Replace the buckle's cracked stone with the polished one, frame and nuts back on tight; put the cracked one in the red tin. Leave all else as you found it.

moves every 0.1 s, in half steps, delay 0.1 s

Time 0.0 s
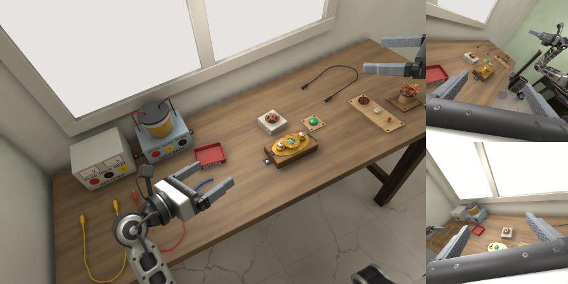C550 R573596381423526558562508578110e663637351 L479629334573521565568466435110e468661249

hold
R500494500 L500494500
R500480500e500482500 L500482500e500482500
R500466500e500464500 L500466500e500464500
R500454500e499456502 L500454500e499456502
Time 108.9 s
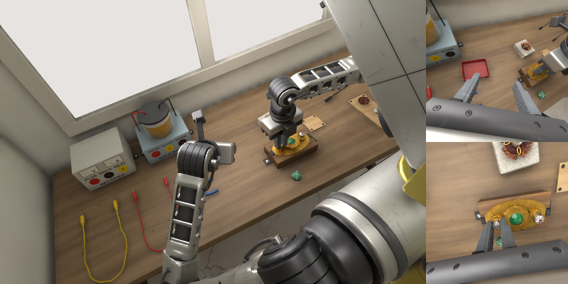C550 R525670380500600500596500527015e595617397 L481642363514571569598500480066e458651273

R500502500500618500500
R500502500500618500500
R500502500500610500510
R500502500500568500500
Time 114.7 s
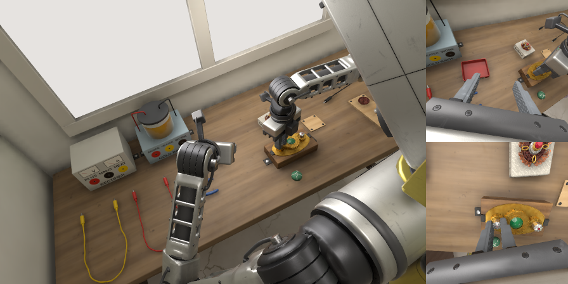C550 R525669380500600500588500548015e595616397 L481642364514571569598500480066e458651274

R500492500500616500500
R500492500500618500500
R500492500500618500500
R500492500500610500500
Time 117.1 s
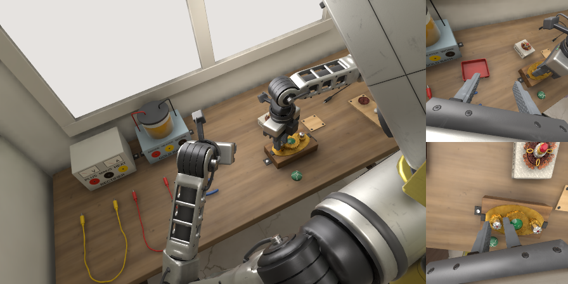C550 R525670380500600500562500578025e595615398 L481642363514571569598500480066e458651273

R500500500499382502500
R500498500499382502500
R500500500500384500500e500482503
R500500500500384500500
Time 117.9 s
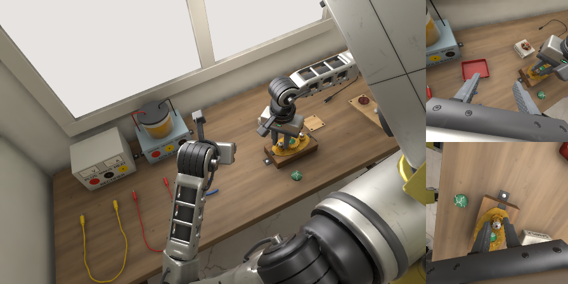C550 R525670380500600500406500533025e595609398 L481642363514571569598500480066e458651273

R500500500500382500500
R500498500500382500500
R500500500500384500500
R500500500500384500500
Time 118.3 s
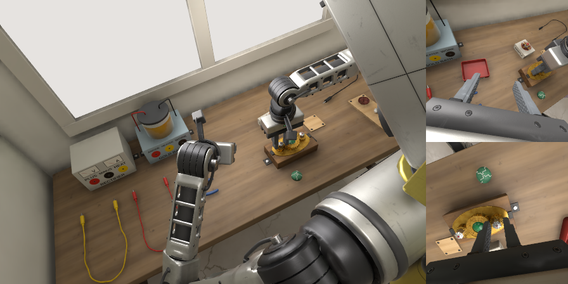C550 R525669380500600500410500456025e595607399 L481642363514571569598500480066e458651273

R500500500500382500500
R500500500500390500475
R500500500500432500500
R500500500500476500500
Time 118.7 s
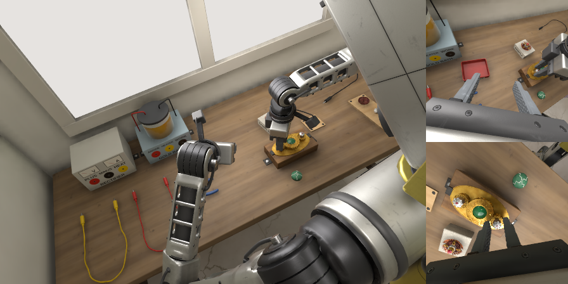C550 R525670380500600500481500402015e594606399 L481642363514571569598500480066e458651273

hold
hold
hold
R500500500500550500500
R500500500500600500500
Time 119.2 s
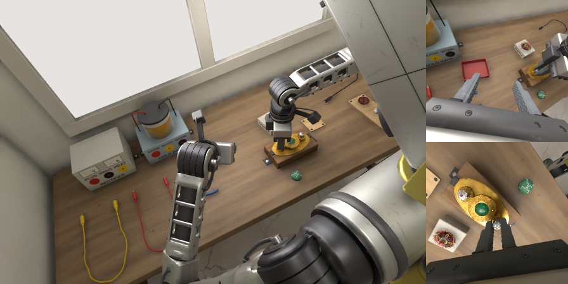C550 R525670380500600500481500402015e595606399 L481642363514571569598500480066e458651273

R500500500500616500500
R500500500500618500500
R500500500500618500500
R500500500500618500500e500502500
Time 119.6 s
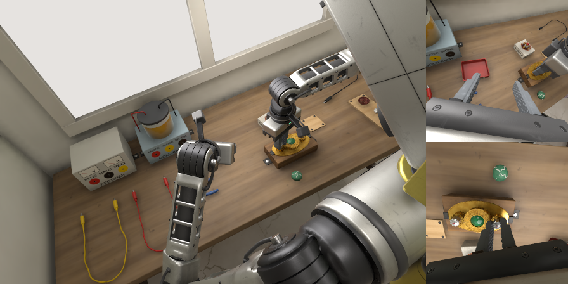C550 R525670380500600500418500443015e595607399 L481642363514571569598500480066e458651273

R500500500500618500500
R500500500500618500500
R500500500500616500500
R500500500500616500500
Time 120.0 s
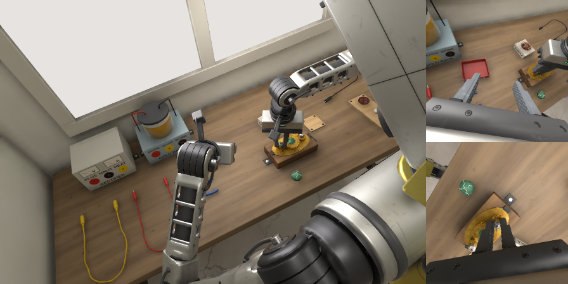C550 R525670380500600500408500539015e595609398 L481642363514571569598500480066e458651273

R500500500500618500500
R500500500500618500500
R500500500500618500500
R500498500500618500500
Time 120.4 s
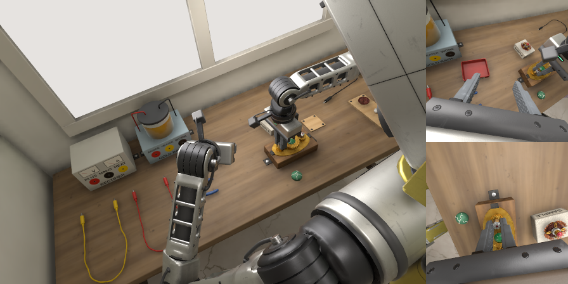C550 R525670380500600500473500596015e595612398 L481642363514571569598500480066e458651273

R500498500500618500500
R499498502500618500500
R499498502500618500500
R499498502500618500500e501508498
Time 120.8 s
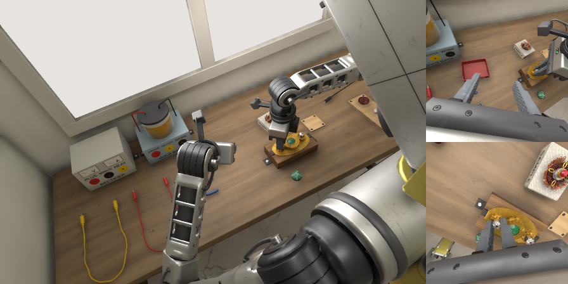C550 R525670380501600500559500581015e595615397 L481642363514571569598500480066e458651273

R499498502502616501500
R499498502502616501500
R499498502500618500500
R499498502500618500500
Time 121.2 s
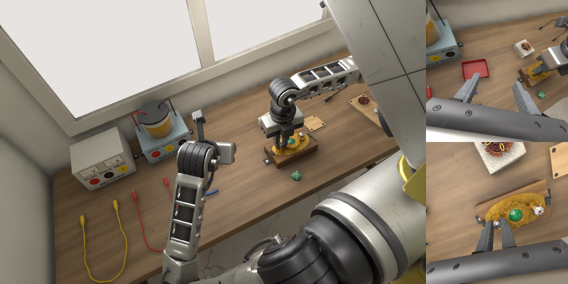C550 R525670380500600500600500505015e595617397 L481642363514571569598500480066e458651273

R499498502500618500500
R500498500500610500510
R502498501500568500500
R500500500500522500500
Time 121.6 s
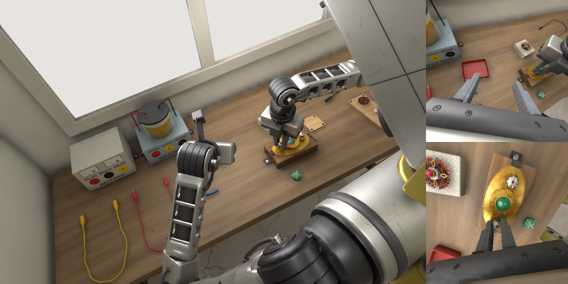C550 R525669380500600500572500430025e595620396 L481642363514571569598500480066e458651273

hold
R500500500500500500500
R501500498
hold
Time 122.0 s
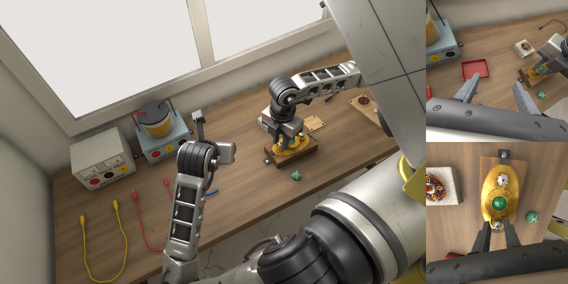C550 R525669380500600500569500427025e595620396 L481642363514571569598500480066e458651273

hold
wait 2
R500500500500450500500
R500500500500400500500
R499500502500384500500
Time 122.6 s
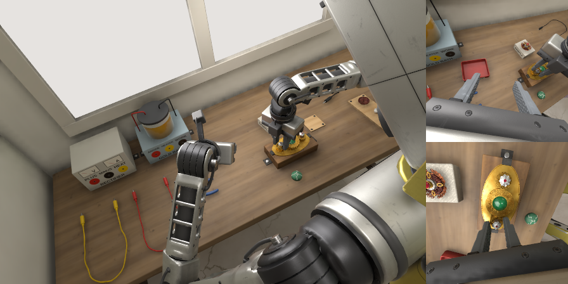C550 R525669380500600500585500448025e595619396 L481642363514571569598500480066e458651273

R499502502500384500500
R500500500500382500500
R501500498500382500500
R500500500500382500500
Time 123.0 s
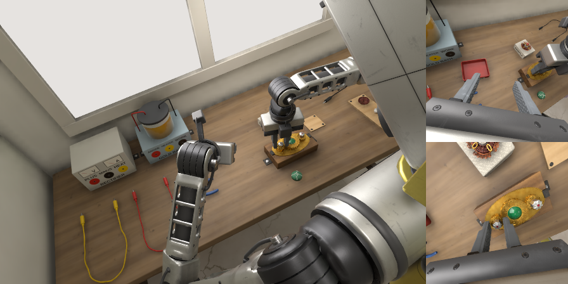C550 R525670380500600500594500534025e595616397 L481642363514571569598500480066e458651273

R500500500500382500500
R500500500500382500500
R500500500500384500500
R500500500500384500500
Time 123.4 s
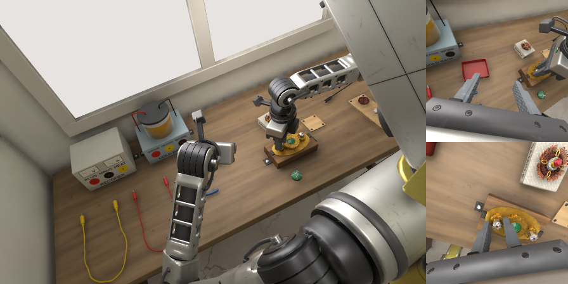C550 R525670380500600500543500590025e595614398 L481642363514571569598500480066e458651273

R500500500499382502500
R500500500499382502500e500484503
R500500500500382500500
R500500500500382500500
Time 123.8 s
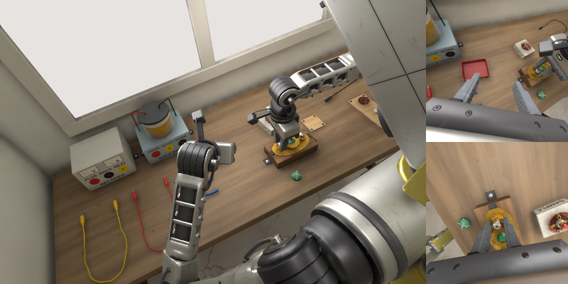C550 R525670380500600500456500590025e595611398 L481642363514571569598500480066e458651273

R500500500500382500500
R502500501500384500500
R500500500500384500500
R500500500500382500500
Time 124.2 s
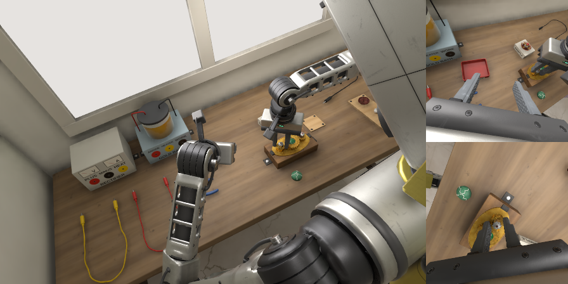C550 R525670380500600500401500511025e595608399 L481642363514571569598500480066e458651273

R500500500500382500500
R500500500500382500500
R500500500500382500500
R500500500500382500500
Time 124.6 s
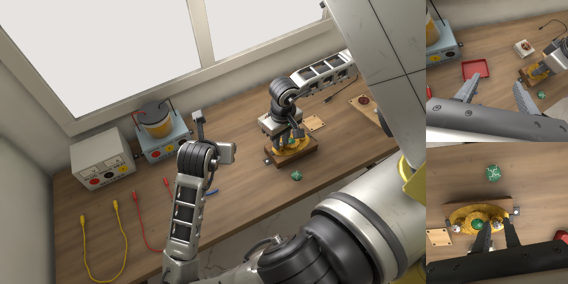C550 R525670380500600500429500429025e595607399 L481642363514571569598500480066e458651273

R500500500500392500475
R500500500500432500500
hold
hold
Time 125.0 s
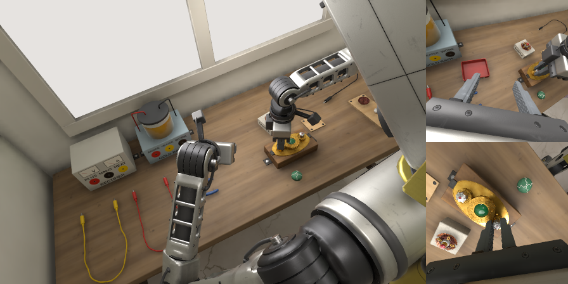C550 R525670380500600500486500401015e595606399 L481642363514571569598500480066e458651273

R500500500500508500500
R500500500500550500500
R500500500500594500500
R500500500500614500500
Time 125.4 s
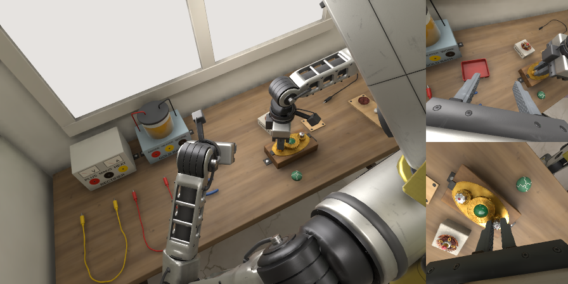C550 R525670380500600500460500408015e595607399 L481642363514571569598500480066e458651273

R500500500500618500500e500500500
R500500500500618500500
R500500500500616500500
R500500500500616500500
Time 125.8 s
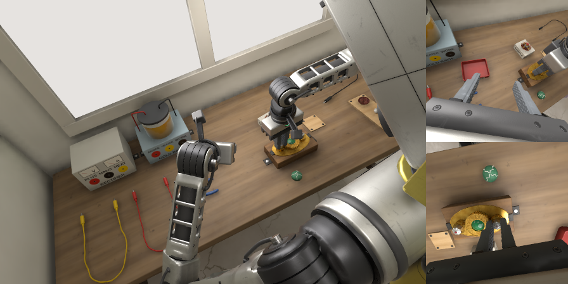C550 R525670380500600500404500473015e595608399 L481642363514571569598500480066e458651273

R500500500500618500500
R500500500500618500500
R500498500500618500500
R500498500500618500500
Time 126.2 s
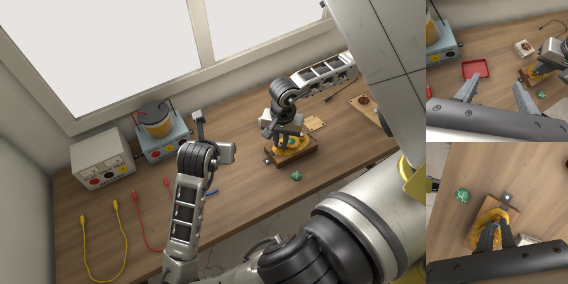C550 R525670380500600500419500558015e595610398 L481642363514571569598500480066e458651273

R500498500500618500500
R500498500500618500500
R500498500500616500500
R500498500499616502500
